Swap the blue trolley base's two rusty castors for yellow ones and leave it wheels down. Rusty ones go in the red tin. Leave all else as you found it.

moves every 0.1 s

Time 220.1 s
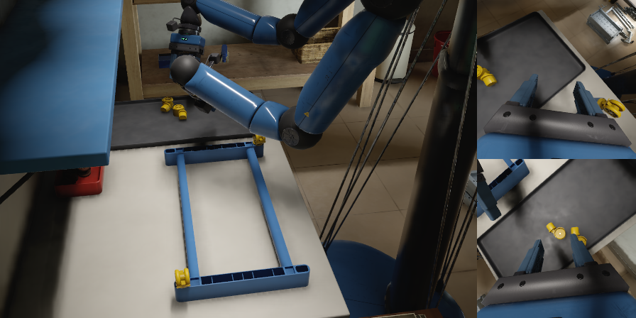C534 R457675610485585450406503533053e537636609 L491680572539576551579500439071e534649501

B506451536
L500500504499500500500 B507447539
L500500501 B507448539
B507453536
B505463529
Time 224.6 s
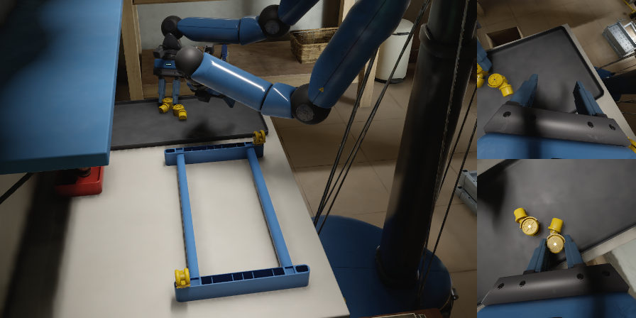C534 R444697615492585447401500515032e526637630 L486680589529577557589500455071e541649525

hold
hold
hold
R501490500 L492494501503499503500
R501479499501500501500 L483486502507499506500
R500471497501498502500 L471475503512498510500
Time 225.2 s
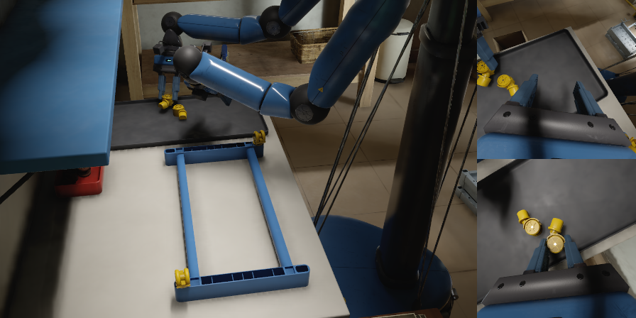C534 R444693615492585448401499515032e527638629 L482678589525575561590506456071e540648524

R500468493502495503500 L461466502515497514500
R499472486505489507500 L454458499516495517500
R499479477508482512500 L452453495516494518500
R499485468511476517500 L456449489514493519500
R499490463513472519500 L461446483512493518500
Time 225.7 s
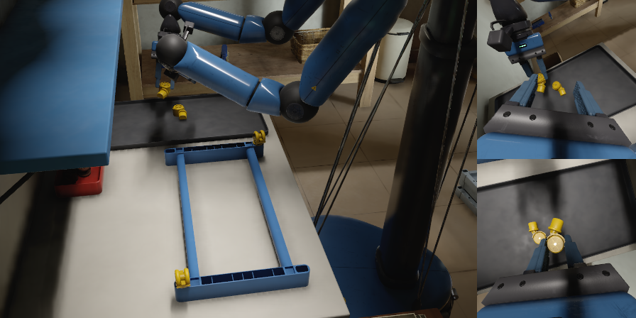C534 R443680608489588455401484493032e529640623 L461657588501560580586541469071e534646521

R499493459514470521500 L470444476508492517500
R498494456514468523500 L479445469505492514500
R499496454515468523500 L490450461502492511500
R499496453515468523500 L500455454501491508500
R498496453515468523500 L509462449500491504500
